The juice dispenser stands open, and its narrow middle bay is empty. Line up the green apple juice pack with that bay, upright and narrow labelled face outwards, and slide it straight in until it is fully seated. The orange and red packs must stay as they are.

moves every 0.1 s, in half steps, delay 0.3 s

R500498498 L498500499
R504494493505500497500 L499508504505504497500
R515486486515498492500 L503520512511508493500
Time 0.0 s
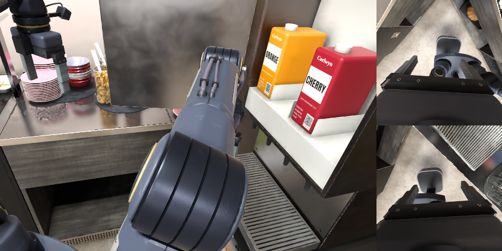C533 R514599365500600500588500453110e499544289 L414570391500600500588500452110e376540328

R525478477524496488500 L503534520518514489500
R533474473529494485500 L506550532523516486500
R534470473531494484500 L508562541527518483500
R537468474533494484500 L513570550526520481500
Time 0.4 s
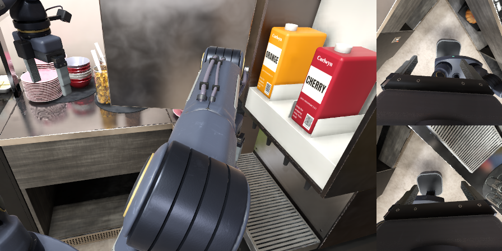C533 R518596363505599510589500454110e498544281 L415575394505600507585500447110e373540326

R537470474535494483500 L514576554526522479500
R533470475535494485500 L516578558526520479500e487502499
R533468473535494485500 L521582561525520477500e484500518
R533468473533494485500 L526580564523520476500e477500541
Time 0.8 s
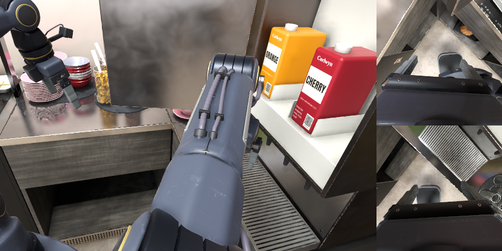C533 R526590358516593534591500459110e495546263 L417590404520595523576500435110e368541322

R533468475533496485500 L531580566523520476500
R531468476535496485500 L538580569523520476500
R529468476533494485500 L546572567520522474500
R533466473534494487500 L554568569518522475500
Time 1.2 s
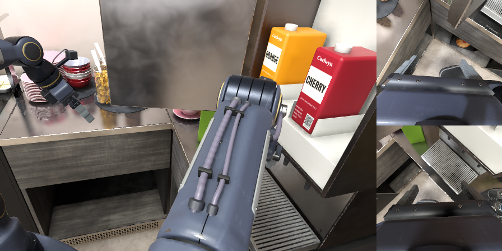C533 R533584352523578558593500462110e491552247 L423608418540585534565500424110e363542331

R533466473536494487500 L563560569518520475500
R532466471536494487500 L572554567518522473500
R530464470534494489500 L578544565516522471500
R530464470533496490500 L582534564514520472500
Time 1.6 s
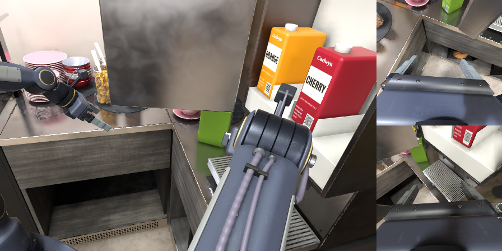C533 R540577347527558577594500467110e490560234 L435623433561571537552500414110e356547357

R528468472531496490500 L590530562512518472500
R521478478523496492500 L593524559512518472500
R513486486513498495500 L596518556510518473500
L596514554509516471500
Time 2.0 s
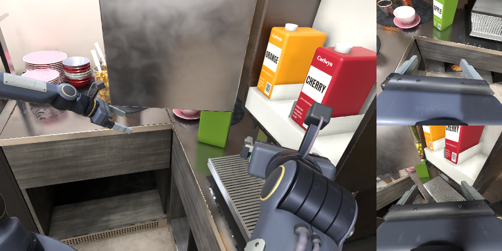C533 R547569341528535590596500470110e493571223 L453632446578553532538500407110e350566386

L598512554509512471500
L597508552507510471500
L598504546507506471500
L597506544507500471500
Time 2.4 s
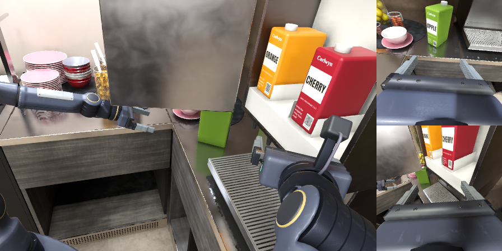C533 R549568339528529592596500471110e494574221 L474636458591535524526500403110e355593408

L597506542507496471500
L598506539506492474500
L580504534504490483500
L555500523501492489500
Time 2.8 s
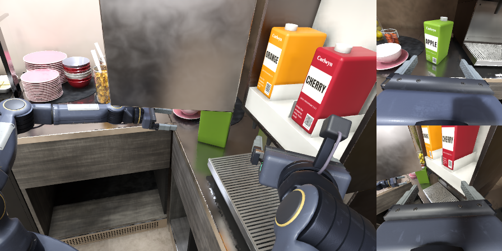C533 R549568339528529592596500471110e494574221 L497638468596514523523500403110e371619418

L530498513
L512498507
hold
hold
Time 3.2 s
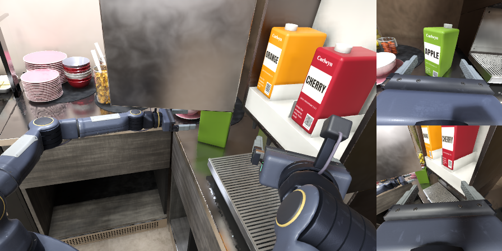C533 R549568339528529592596500471110e494574221 L511639472596506528528500404110e386630418

hold
L498498500
hold
R495498497
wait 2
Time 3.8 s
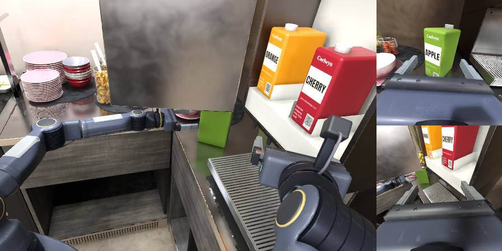C533 R549568339528529592596500471110e494574221 L511639473596505528528500404110e387631418

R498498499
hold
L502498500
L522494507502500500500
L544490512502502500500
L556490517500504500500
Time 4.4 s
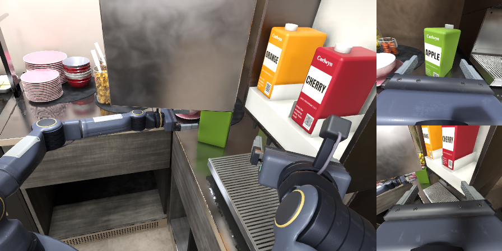C533 R549568339528529592596500471110e494574221 L511639473596505528528500404110e387631418

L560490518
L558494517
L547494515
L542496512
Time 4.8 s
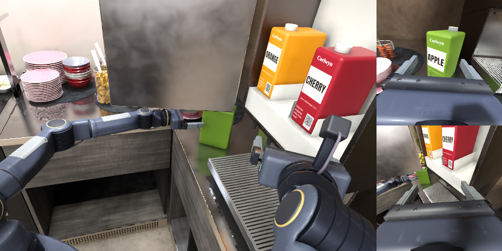C533 R549568339528529592596500471110e494574221 L521638476596505526526500403110e403629416

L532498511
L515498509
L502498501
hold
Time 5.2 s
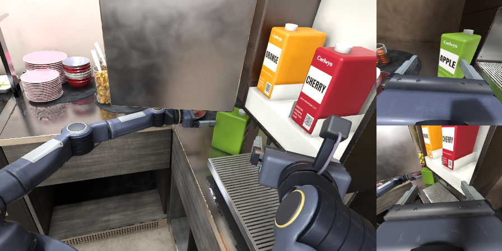C533 R549568339528529592596500471110e494574221 L532637479597505526526500403110e419629411

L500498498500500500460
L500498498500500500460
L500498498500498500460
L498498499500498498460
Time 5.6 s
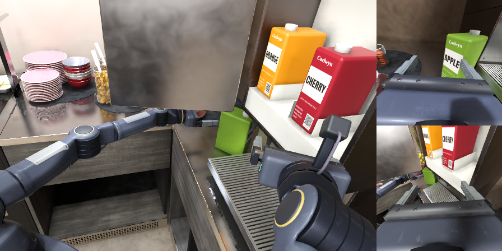C533 R549568339528529592596500471110e494574221 L533637480596505526526500403110e421629410

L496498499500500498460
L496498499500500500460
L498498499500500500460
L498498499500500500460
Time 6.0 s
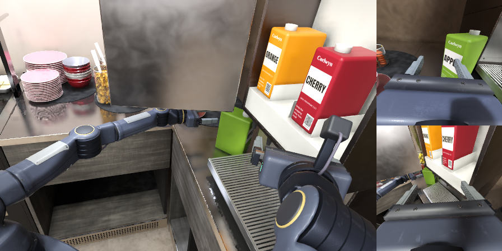C533 R549568339528529592596500471110e494574221 L534637480596505526526500403064e421629410

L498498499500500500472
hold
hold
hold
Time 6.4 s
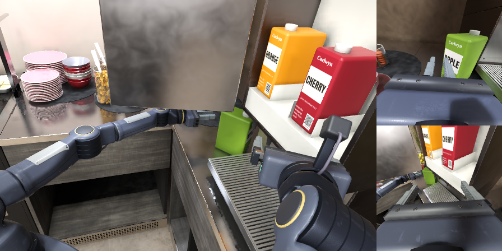C533 R549568339528529592596500471110e494574221 L534637480596505526526500403007e421629410

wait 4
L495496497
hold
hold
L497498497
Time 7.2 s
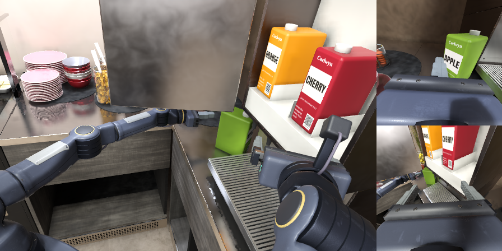C533 R549568339528529592596500471110e494574221 L533637480596505526526500403000e420629410

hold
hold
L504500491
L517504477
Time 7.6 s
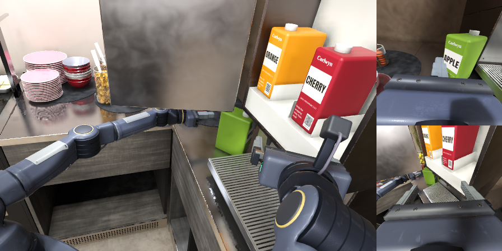C533 R549568339528529592596500471110e494574221 L533637479596505526526500403000e420629410

L521508468
L520510464
L512508464
L508504465
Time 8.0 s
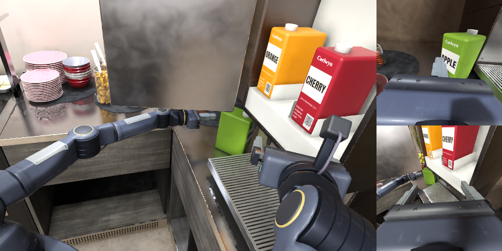C533 R549568339528529592596500471110e494574221 L536638475596505526526500403000e419630410

L504500466
L505498464
L509498461
L512498458
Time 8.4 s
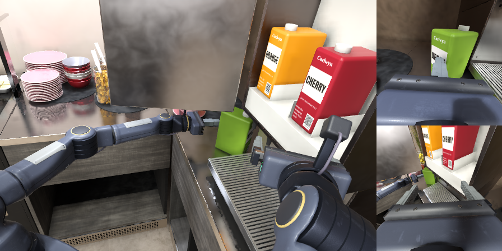C533 R549568339528529592596500471110e494574221 L539640469596505527527500404000e415631412

L513498462
L514498466
L512498472
hold
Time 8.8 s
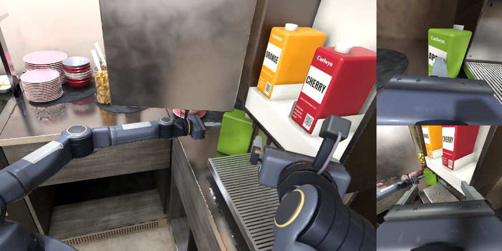C533 R549568339528529592596500471110e494574221 L540640462596505527527500404000e413632413

L502498491
hold
hold
L492492492
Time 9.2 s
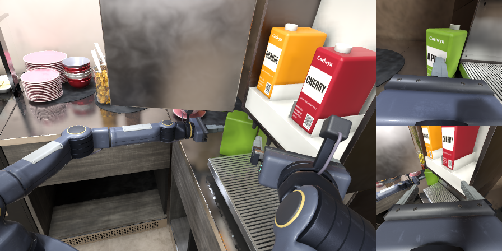C533 R549568339528529592596500471110e494574221 L542640459596505527527500404000e413632413

L483488488502502500540
L485482489502500501540
L491480490500500502540
L499478486500502500540
R498498499 L497480488500502500540
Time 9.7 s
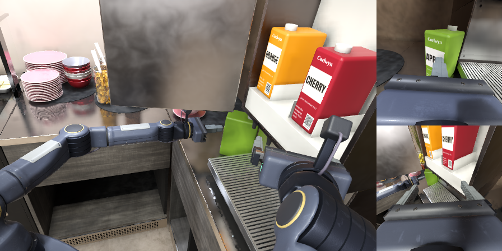C533 R549568339528529592596500471110e494574221 L540638457596505526526501404000e410630414

L498484490500502500540
L499488494500500500540
L499494496500500500540
L498496499500500500540
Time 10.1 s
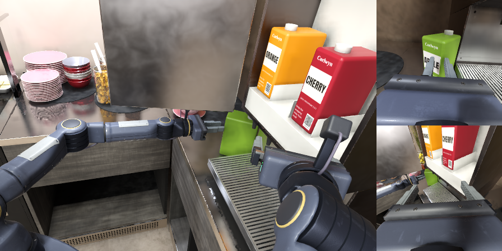C533 R549568339528529592596500471110e494574221 L540634454597506525525501403039e409626415

L496498499500500500540
L498498499500500500528
hold
hold
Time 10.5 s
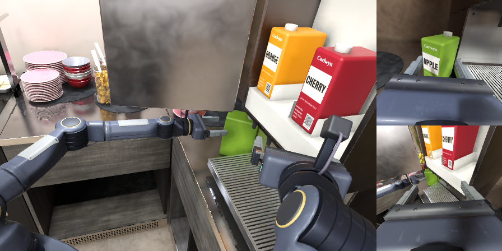C533 R549568339528529592596500471110e494574221 L540634454597506525525501403097e409625415

L514498507500500498500
R496498499 L530498513
L541498515
L541496515500500498500
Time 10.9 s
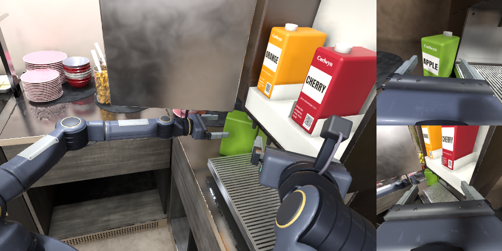C533 R549568339528529592596500471110e494574221 L541634455597505525525500403110e410626414

L540498511
L537498509
L531496509
L528496503
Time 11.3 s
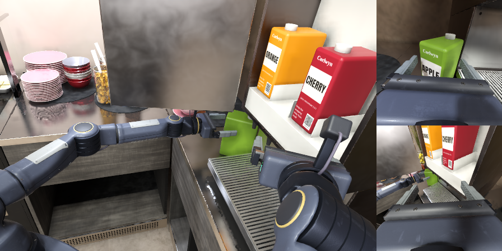C533 R549568339528529592596500471110e494574221 L551634458597505525525500403110e424627408

L516496498
hold
R496498499
L502496491500502500460
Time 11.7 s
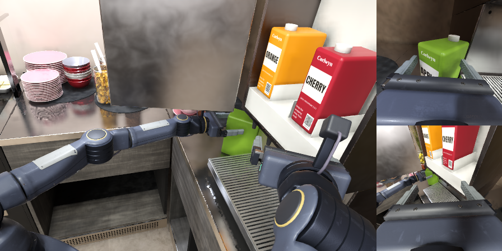C533 R549568339528529592596500471110e494574221 L556634461596505526526500403110e434627402

L502496491500502500460
L500498490500504500460
L500498490
L503498487502504500460
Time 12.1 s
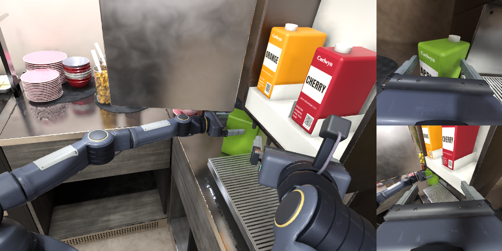C533 R549568339528529592596500471110e494574221 L556634461596505527527499404110e434627401

L505498488502502500460
L507498486500502500460
L506498484500504502490
L513498478500506502460
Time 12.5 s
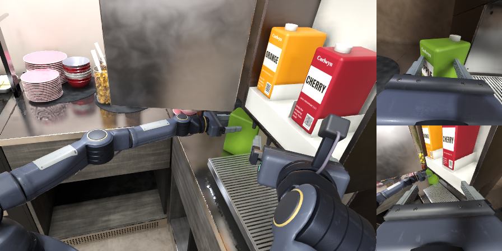C533 R548568339528529592596500471110e494574221 L555633461596504527527500404067e434627402

L517498471500506500460
L519498470500506500500
hold
L514498472
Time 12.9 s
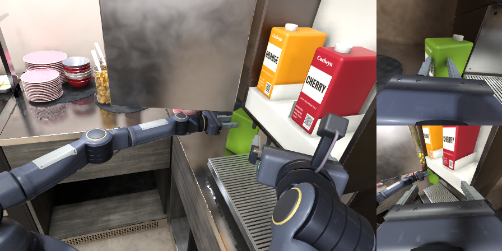C533 R548568339528529592596500471110e494574221 L554633462596505528528499404047e433627402

L515498468
hold
hold
hold
